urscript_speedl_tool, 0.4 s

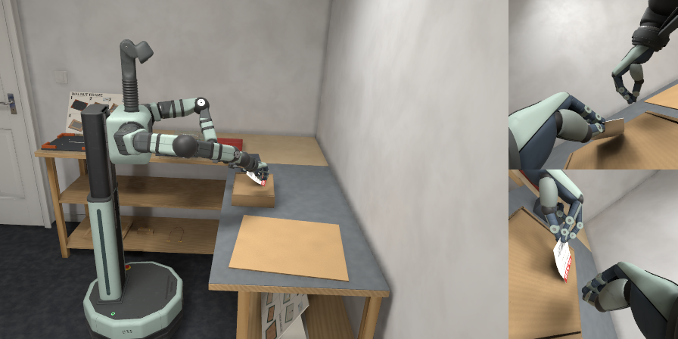R 69 701 1604, 28 94 21, 53 -33 78, 0, tips 12 36 103, 19 42 105, 3 41 105, -11 42 102. L 7 699 1698, 63 65 -43, -74 67 -8, 0, tips 12 -34 104, 20 -40 105, 5 -46 105, -9 -36 46. Base. Camera 831, 2 38 92, 100 -5 0

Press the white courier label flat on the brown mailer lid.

speedl(in_tool([-0.006, 0.042, 0.025, -0.06, 0.15, 0.06]), a=5) # right
rq_move(255) # right
set_thumb([0.000, 0.000, 0.000]) # right
set_index([0.000, 0.000, 0.000]) # right
set_middle([0.000, 0.000, 0.000]) # right
set_ring([0.000, 0.000, 0.000]) # right
speedl(in_tool([-0.022, 0.079, 0.041, 0.03, -0.01, 0.03]), a=5) # left
rq_move(255) # left
set_thumb([0.000, 0.000, 0.000]) # left
set_index([0.000, 0.000, 0.000]) # left
set_middle([0.000, 0.000, 0.000]) # left
set_ring([0.000, 0.000, 0.000]) # left
set_base([0.000, 0.000, 0.000])
